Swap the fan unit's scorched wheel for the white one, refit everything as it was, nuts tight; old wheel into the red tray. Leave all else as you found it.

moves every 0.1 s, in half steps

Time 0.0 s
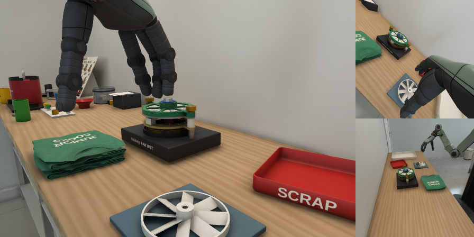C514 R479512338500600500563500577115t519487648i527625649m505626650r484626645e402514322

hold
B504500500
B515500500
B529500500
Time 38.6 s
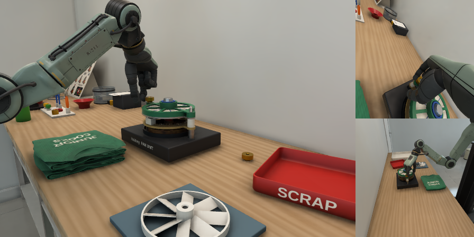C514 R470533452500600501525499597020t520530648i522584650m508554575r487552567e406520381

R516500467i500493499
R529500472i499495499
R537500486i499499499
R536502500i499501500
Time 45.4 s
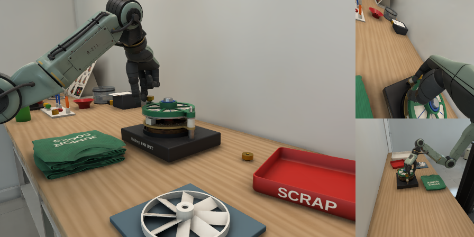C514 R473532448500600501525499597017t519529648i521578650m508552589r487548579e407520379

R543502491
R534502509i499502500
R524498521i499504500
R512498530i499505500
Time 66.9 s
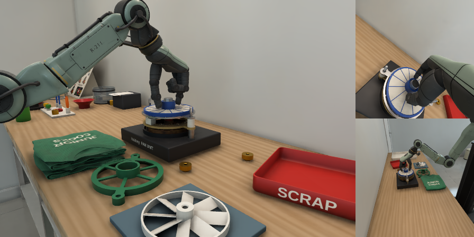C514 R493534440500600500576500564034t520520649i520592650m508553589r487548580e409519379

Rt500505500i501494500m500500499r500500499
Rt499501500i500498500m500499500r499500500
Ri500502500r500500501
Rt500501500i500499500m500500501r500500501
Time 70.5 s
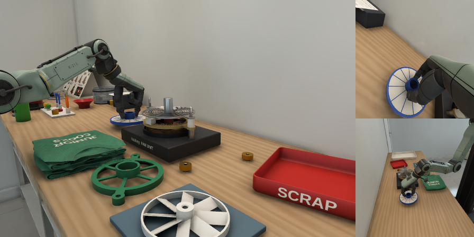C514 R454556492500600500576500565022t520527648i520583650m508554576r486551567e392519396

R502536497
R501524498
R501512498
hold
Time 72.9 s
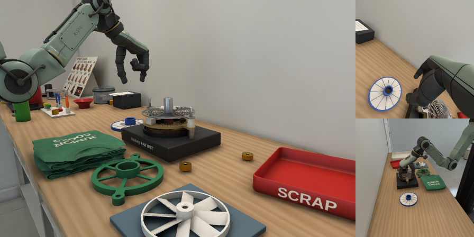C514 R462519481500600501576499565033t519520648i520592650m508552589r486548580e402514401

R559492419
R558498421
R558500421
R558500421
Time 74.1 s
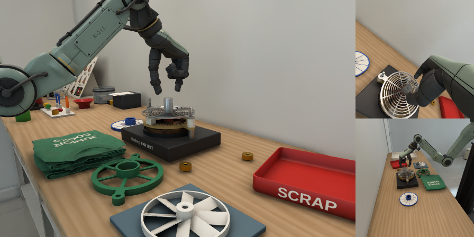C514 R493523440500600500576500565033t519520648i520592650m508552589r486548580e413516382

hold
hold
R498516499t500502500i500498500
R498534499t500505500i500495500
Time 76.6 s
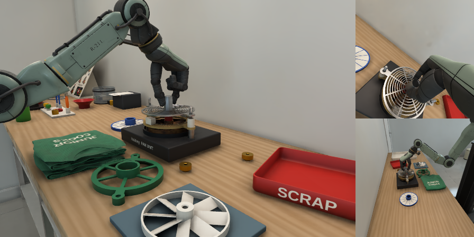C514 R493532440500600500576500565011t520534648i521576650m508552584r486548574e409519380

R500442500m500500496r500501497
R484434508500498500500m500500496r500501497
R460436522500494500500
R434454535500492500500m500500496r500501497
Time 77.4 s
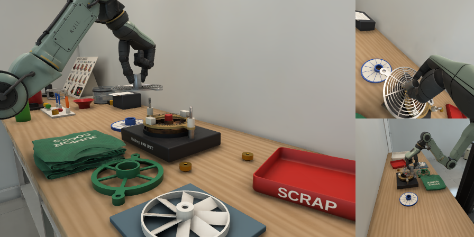C514 R466517453501600499569500573012t520534648i521576650m509553576r486551568e404519387

R403500551502490501500
R403500551500488500500
R403498551499488502500
R403498551500490503500
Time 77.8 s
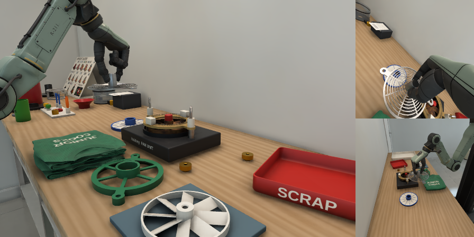C514 R444517464501600499563500578012t520534648i521576650m509554576r486551567e395521389

R403498551502490501500
R405502552502488501500
R406504551502488501500
R413522546500488503500
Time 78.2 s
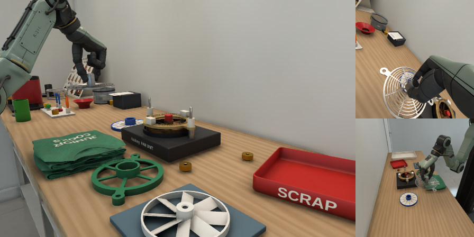C514 R423518475501600500556500583012t520534648i521576650m509554576r486551567e386522392

R423550539499490502500
R448578528500490500500
R473596515502492501500
R492604504502494501500
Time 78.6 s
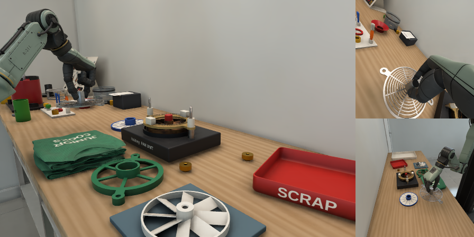C514 R412536480500600499550501587012t520534648i521576650m509554576r486551567e379525385

R498606499
R501596498
R501574498
R502552497
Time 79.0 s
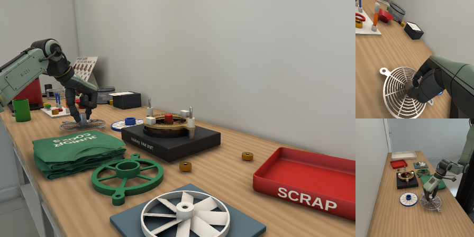C514 R412555480500600499549501587012t520534648i521576650m509554576r486551567e376527376

R502534497
R501518498
R503506500
hold
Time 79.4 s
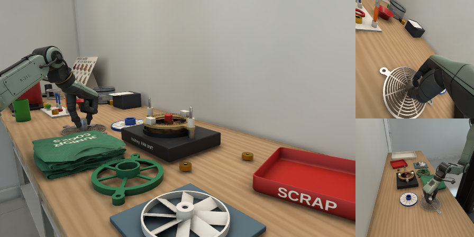C514 R412559480500600500549500587012t520534648i521576650m509554576r486551567e376528374

hold
R500502500t501509498i501491498
Rt500503499i500497499
Rt500499500i500501500
R500500500
R500498500t500499500i500501500
R500496500t500499500
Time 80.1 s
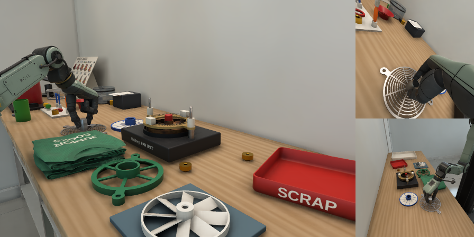C514 R412559480500600500549500587015t519532648i521578650m509554576r486551567e376528374

R500486500t500497500i499503500
R500474500t500494500i499507500m500499504r500499504
R500452500m500498508r500497507
R500432500t500497500m500498509r500498509
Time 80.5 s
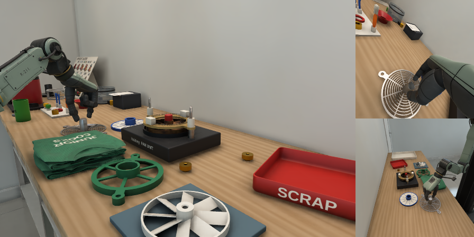C514 R412551480500600500549500587023t519527648i520584650m509552581r486549572e376527376

R500414500i500502500m499499508r500499507
R503402500499502502500m499500506r500500505
R515400491499506502500m500500503r500500503
R530408481500508500500m500501502
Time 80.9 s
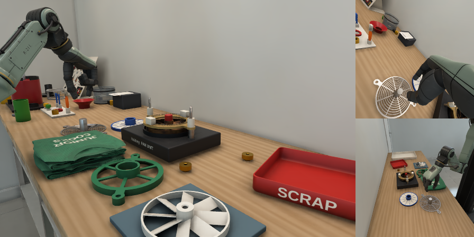C514 R415530479500600501552499586023t519526648i520586650m508552588r486548579e380525385

R553430465500508500500r500500501
R572454455497508500500
R583478446497508500500m500500501
R587494444500508500500
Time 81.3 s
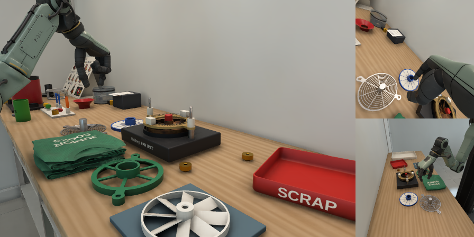C514 R431521469500600500557500582024t519526648i520586650m508552589r486548580e386523388

R586500443500508500500
R586500443498508499500
R587500444498508499500
R587500444498510499500
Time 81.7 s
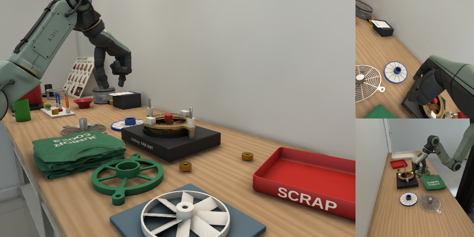C514 R451521456500600500562500579024t519526648i520586650m508552589r486548580e393523384

R587500444498510499500
R587500444500508500500
R586500443500508500500
R586500443500508497500
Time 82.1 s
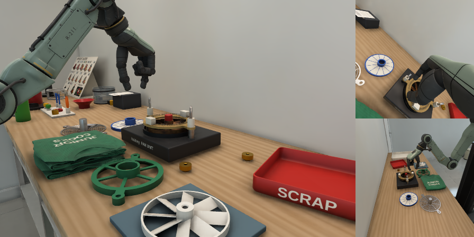C514 R471521444499600500567500574024t519526648i520586650m508552589r486548580e402521381

R586498446500508497500
R585500444498510499500
R585500444498510499500
R587500444498508499500
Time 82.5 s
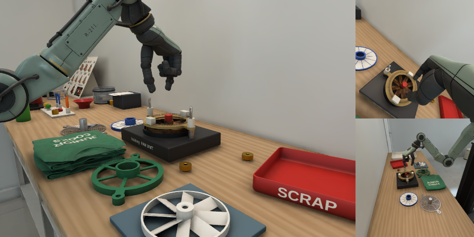C514 R491521432499600500572501570024t519526648i520586650m508552589r486548580e411518379

R587498444501508498500
R583502446501508498500
R569526455500508497500
R548548469498508499500
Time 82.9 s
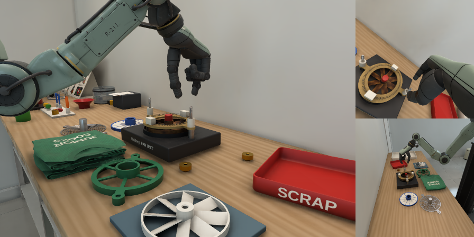C514 R508525422499600500576501565024t519526648i520586650m508552589r486548580e420514375

R522550485
R505540497
R498522503
R496506502
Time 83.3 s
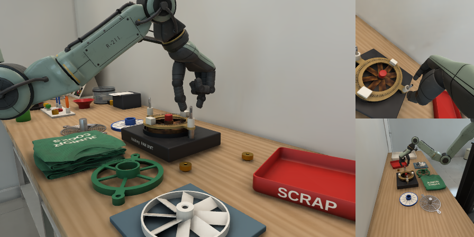C514 R510532421500600500576501565024t519526648i520586650m508552589r486548580e419516374

hold
R500500500
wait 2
R500516500t500503500i500497500
R500532500t501501500i500498500
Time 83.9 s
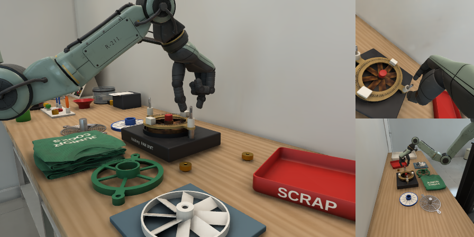C514 R510534421500600500576500565023t519527648i520585650m508552589r486548580e418516373

R499540502t501506499i501494499m500500498r500500499
R499538502t500501500i500498500m500501500r500500501
R498530499t500501500i500498500r501500500
R500518500501500498500t500504499i500495499m500500499r500500498
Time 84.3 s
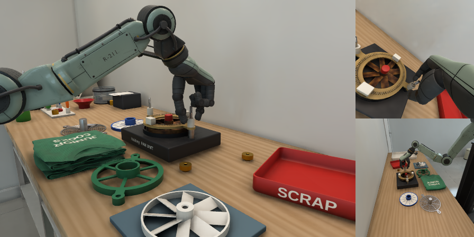C514 R509542421500600499576501565019t520530648i520582650m508553589r487548580e415518372

R500508500t500501500i500499500m500500501r499500500
Rt500502500i500497500m499500500r499500500
Rt499498501i499503501m500500501r500500501
Rt500499501m500500501
Ri500499500
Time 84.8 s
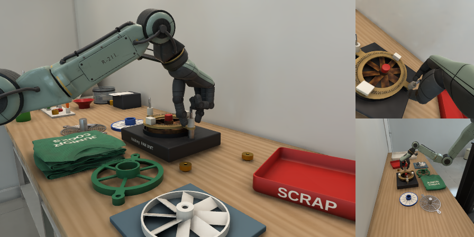C514 R509543421500600500576500565017t519531648i520581650m508552589r486548579e414518372

Rt500504500i501494500
Rt500506500
Ri501495500
Rt500504500i501495500
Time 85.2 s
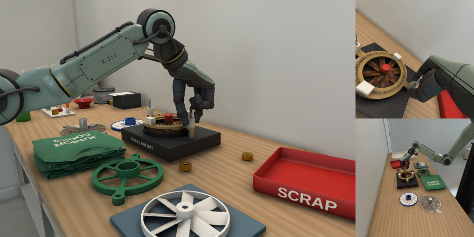C514 R509543421500600500576500565009t520536649i521576650m508552590r486548579e414518372

Rt500504500i500495500
Rt500504500i500495500
Rt500503499i500497499m500500499
Rt500506498i501494498m500500497r500500497
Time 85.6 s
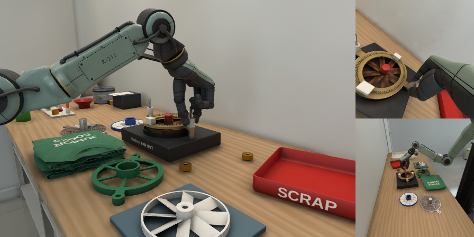C514 R509543421500600500576500565006t520537649i521573651m508552589r486548579e414518372

Rt500507497i501493497m500499496
R500498500t500509498i501491498m500500496r500500496
R500488500m500500496r500500497
R500474500m500500496r500500497
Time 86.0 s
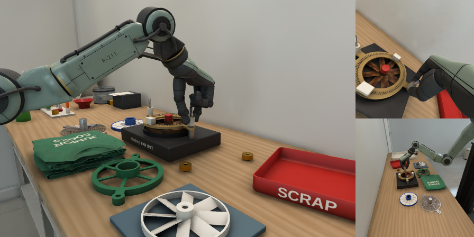C514 R509542421500600500576500565005t519538648i521572651m508552585r486549575e415518372

R500462500t501507498m500500496r500500497
R500450500m500500496r500501497
R500428500
R504416495m500500496r500501497
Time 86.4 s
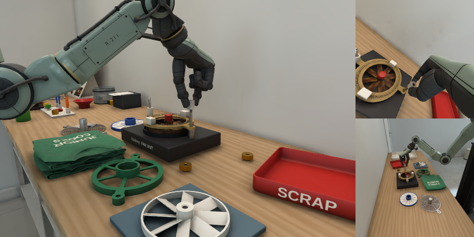C514 R510527421501600500576499565005t520538648i521572651m508553580r486549571e419516374

R527430475
R552458454m500501497r500501497
R563492443
R562520444
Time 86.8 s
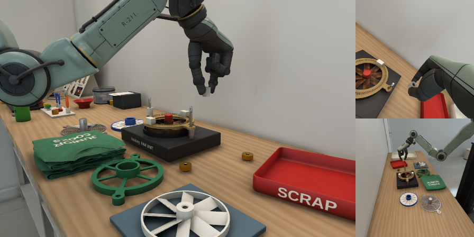C514 R521521411500600500576500565006t520538648i521572651m508554576r486551568e429509372

R539556464m500501499r500501499
R514586488
R501600498
R499600502
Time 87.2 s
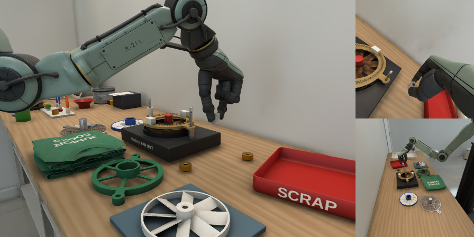C514 R525539408500600500576500565006t520538648i521572651m508554576r486551567e427511369

R499600502
R497594500
R497572500
R498550503
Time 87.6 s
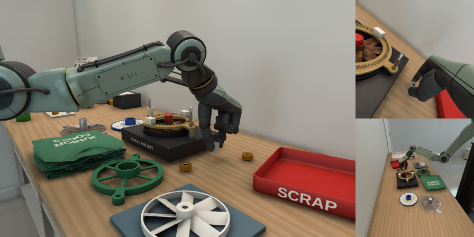C514 R525557408500600500576500565006t520538648i521572651m508554576r486551567e422514368

R499534502
R497524500
R500514500
R499504502
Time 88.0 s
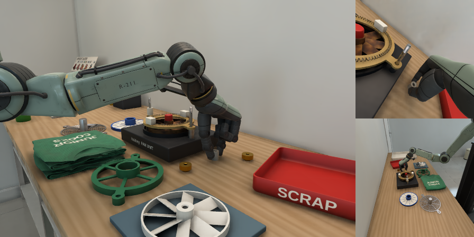C514 R525562408500600500576500565006t520538648i521572651m508554576r486551567e421515368

hold
hold
R500502500t500506499i501494498
Rt500502499i500498499
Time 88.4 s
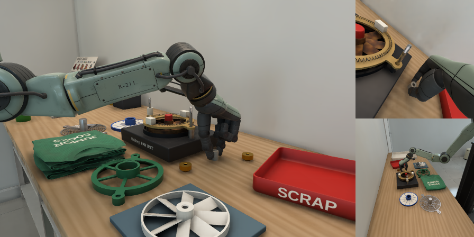C514 R525562408500600500576500565007t519537649i521572650m508554576r486551567e421515368

Rt500499500i500501500
R500500500
Ri500501500
R500502500t500499500i500501500
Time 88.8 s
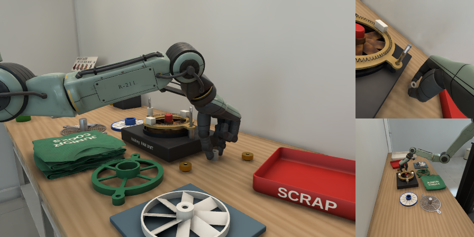C514 R525562408500600500576500565009t519536649i521573651m508554576r486551567e421515368

R500500500t500497500i499503500
R500496500t500493500i499508500m500498503r500499504
R500486500i499508500m500499505r500499506
R500474500m500499509r500499506
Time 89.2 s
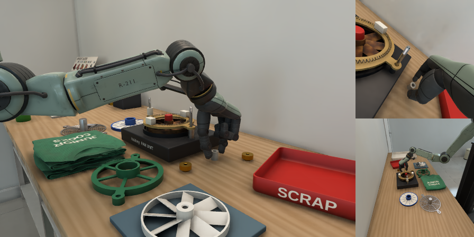C514 R524560408500600500576500565018t519530649i520581651m508553579r486550572e421515368

R500452500t501500500m500501506r500499507
R500432500t500501500i500500499m500500503r500499506
R500414500m500500503r500499505
R500404500
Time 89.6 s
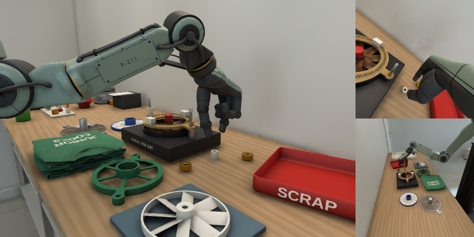C514 R524543408501600500576499564018t519530649i520582650m508553585r486549579e423514368

R500400500r500499501
R498402503m499500503
R484416520
R465438541
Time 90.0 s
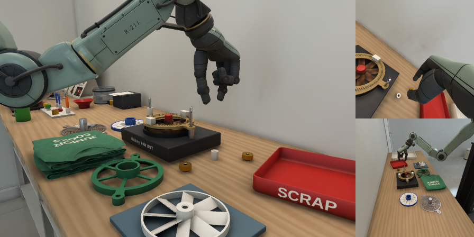C514 R522524411501600500576499564018t519530649i520582650m508553588r486548579e429510370

R446468562m500500501
R436490574m500500501
R434500578
R433500575
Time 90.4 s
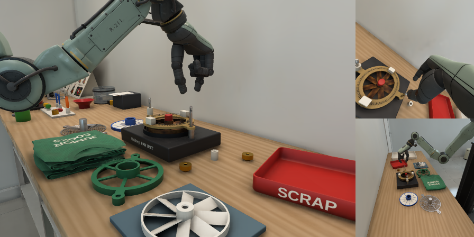C514 R507521427501600500576500564018t519530649i520582650m508552589r486548579e423513377

R433500575
R434500578
R434500578
R432502576
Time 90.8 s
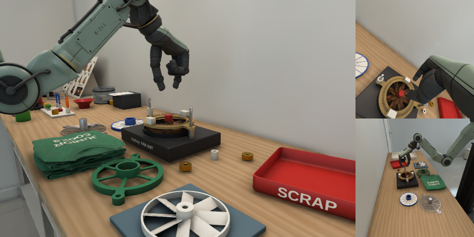C514 R492521443501600500577500564018t519530649i520582650m508552589r486548579e414516383

R432502576
R437504573
R449526559
R462548541
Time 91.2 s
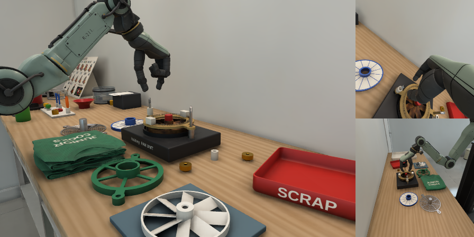C514 R478525457500600500576500564018t519530649i520582650m508552589r486548579e407517388

R481550521
R496538505
R500522500
hold
